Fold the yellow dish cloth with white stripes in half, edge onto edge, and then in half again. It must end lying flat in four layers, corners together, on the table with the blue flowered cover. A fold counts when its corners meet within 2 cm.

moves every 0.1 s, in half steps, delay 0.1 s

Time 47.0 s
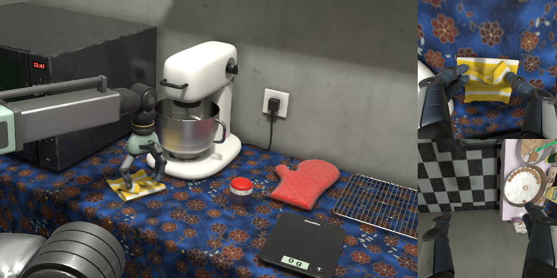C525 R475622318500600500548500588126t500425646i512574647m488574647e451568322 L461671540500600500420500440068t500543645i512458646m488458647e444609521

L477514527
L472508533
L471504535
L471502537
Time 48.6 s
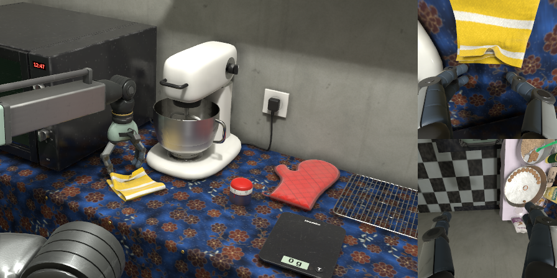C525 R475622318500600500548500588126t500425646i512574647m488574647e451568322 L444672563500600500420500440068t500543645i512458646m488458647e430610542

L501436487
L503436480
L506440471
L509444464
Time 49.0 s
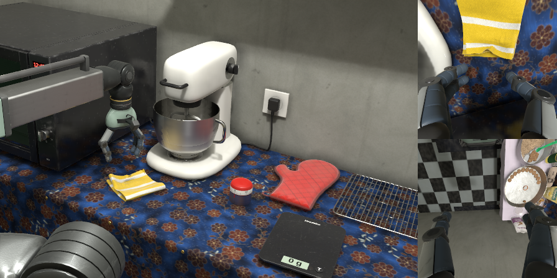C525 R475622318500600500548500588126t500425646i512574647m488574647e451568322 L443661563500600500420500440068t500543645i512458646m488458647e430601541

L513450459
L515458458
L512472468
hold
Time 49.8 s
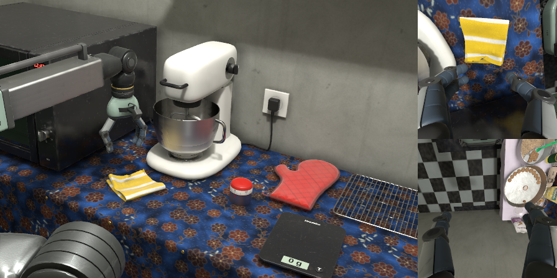C525 R475622318500600500548500588126t500425646i512574647m488574647e451568322 L446651555500600500420500440068t500543645i512458646m488458647e432592534

L511512451500462500500
L515522429500444500500
L516530423500436500500t500503500
L514540425500436500500
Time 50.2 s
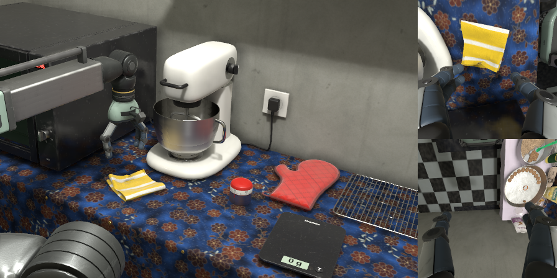C525 R475622318500600500548500588126t500425646i512574647m488574647e451568322 L447652549500600500431500427084t500552645i512450647m488450647e433593528

L513550430500440500500i500499500m500499500
L509564445500452500500
L504574462500466500500
L499578484500480500500
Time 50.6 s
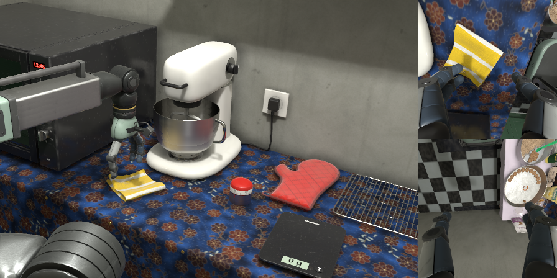C525 R475622318500600500548500588126t500425646i512574647m488574647e451568322 L450660537500600500460500408086t500552645i512449646m488449647e434599518

L494574500
L489558512
L483540519
L480520524
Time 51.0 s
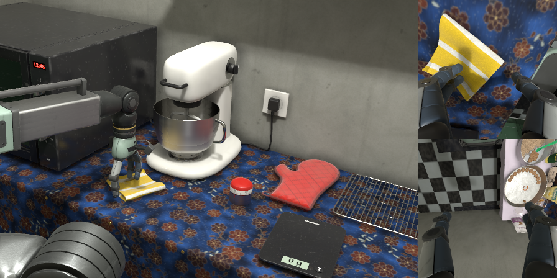C525 R475622318500600500548500588126t500425646i512574647m488574647e451568322 L449672536500600500469500405086t500552645i512449646m488449647e433610517

L479508527
L479502527
L479500527
L479500527
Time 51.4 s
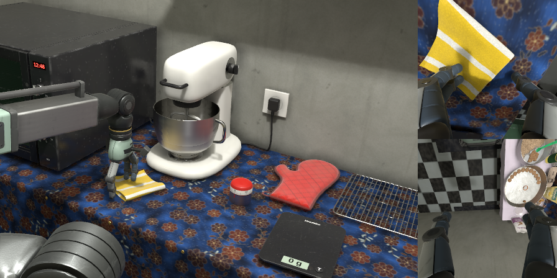C525 R475622318500600500548500588126t500425646i512574647m488574647e451568322 L446675540500600500469500405086t500552645i512449646m488449647e431612520

L479500527
L479502527
L479500527
L480494524
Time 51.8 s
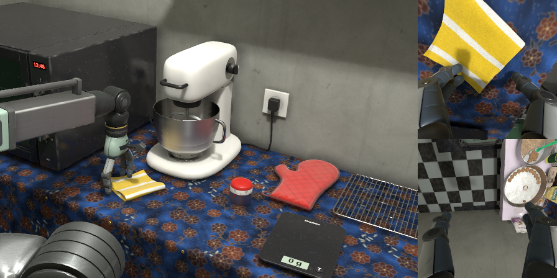C525 R475622318500600500548500588126t500425646i512574647m488574647e451568322 L442674545500600500469500405086t500552645i512449646m488449647e428612525

L481484522
L486464516
L495448505
L513430488
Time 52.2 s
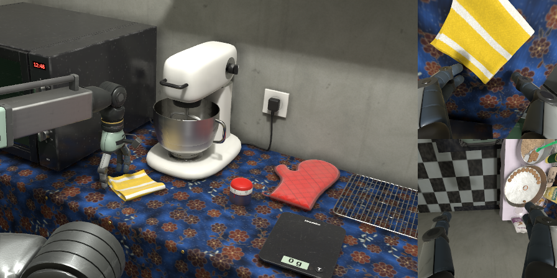C525 R475622318500600500548500588126t500425646i512574647m488574647e451568322 L439672549500600500469500405086t500552645i512449646m488449647e425610528

L530422473
L544422458
L555428451
L561436445
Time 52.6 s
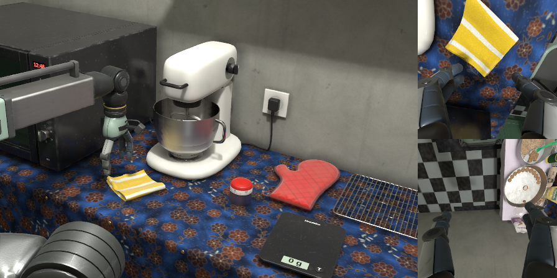C525 R475622318500600500548500588126t500425646i512574647m488574647e451568322 L443660546500600500469500405086t500552645i512449646m488449647e428600526

L565442442
L563452443
L558462448
L540478464
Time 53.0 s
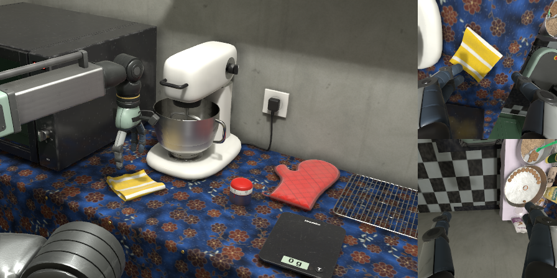C525 R475622318500600500548500588126t500425646i512574647m488574647e451568322 L453650537500600500468500405086t500552645i512449646m488449647e437591518

hold
L506498492
hold
hold
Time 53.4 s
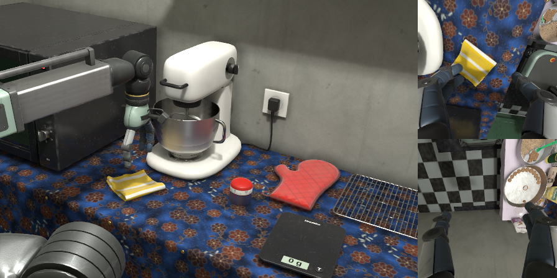C525 R475622318500600500548500588126t500425646i512574647m488574647e451568322 L458647533500600500469500405086t500552645i512449646m488449647e441589514

hold
hold
hold
hold
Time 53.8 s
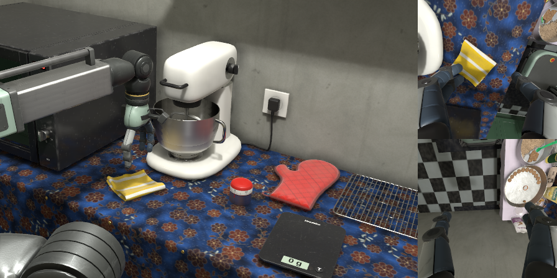C525 R475622318500600500548500588126t500425646i512574647m488574647e451568322 L458647533500600500468500405086t500552645i512449646m488449647e441588514

hold
hold
hold
hold
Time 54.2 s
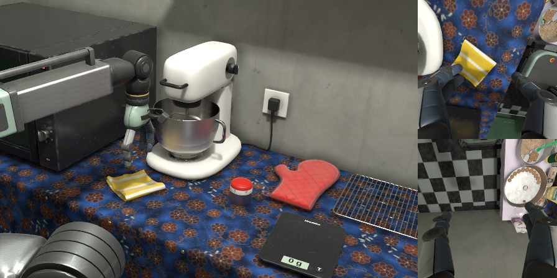C525 R475622318500600500548500588126t500425646i512574647m488574647e451568322 L458647533500600500468500405086t500552645i512449646m488449647e441588514

done
